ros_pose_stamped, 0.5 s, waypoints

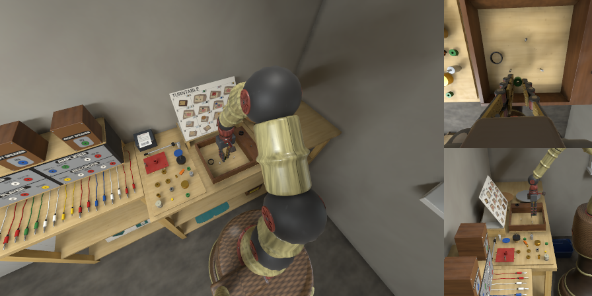R 512 -66 115, -1 1 -100, 6 -100 -1, 20. Base. Camera 44 161 899, 54 -24 -80, -41 -91 0
pose: {position: {x: 0.5117, y: -0.0664, z: 0.1155}, orientation: {x: -1.000, y: -0.029, z: 0.002, w: 0.006}}
gripper: {position: 0.0196}
base: {forward: 0.0000, left: 0.0000, turn_left: 0.000}

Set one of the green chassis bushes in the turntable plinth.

pose: {position: {x: 0.5268, y: -0.1409, z: 0.0975}, orientation: {x: -1.000, y: -0.029, z: 0.003, w: -0.002}}
gripper: {position: 0.0000}
base: {forward: 0.0004, left: -0.0004, turn_left: 0.000}
